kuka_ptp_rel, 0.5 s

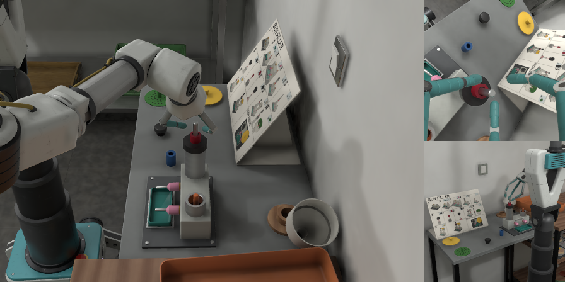R joints 77 74 -90 134 89 -48 41, 457 -143 198, 16 58 -80, 94 17 31, 44, tips 0 -28 199, 25 15 199, -25 15 200. Torso joints 477. Camera 397 -1047 897, 9 76 -64, 100 -9 3

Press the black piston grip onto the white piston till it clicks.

PTP_REL {A1 0.00, A2 -18.67, A3 -3.66, A4 4.43, A5 -18.36, A6 -13.34, A7 27.88}
GRIP(44.0)
SET_torso({t1 0.9})
